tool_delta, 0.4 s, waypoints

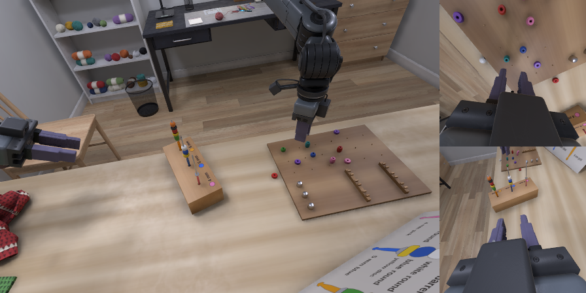R -360 321 348, 83 52 19, 22 0 -98, 30. L 187 443 475, 0 100 0, -54 0 -84, 26. Base. Camera 512, -7 70 71, 99 10 0

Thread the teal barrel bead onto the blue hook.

R500501500 L518483513500500499500 B500500500
